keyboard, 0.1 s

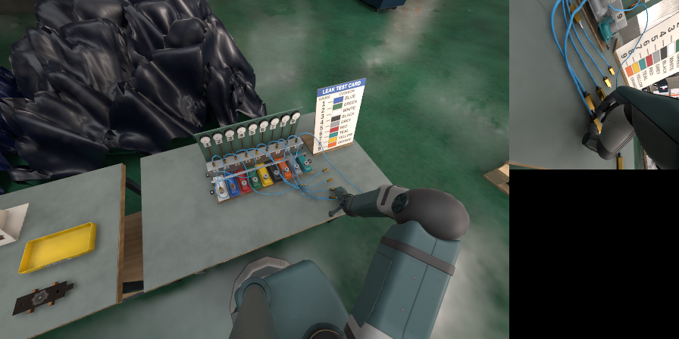R 450 847 307, 42 91 -5, -5 8 100, 2, tips 18 34 105, 19 59 103, 7 43 72. Base. Head 70 60. Camera 1644, 0 86 50, 100 0 0

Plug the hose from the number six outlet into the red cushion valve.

> x2 index 0 -1 0 middle 0 0 -1
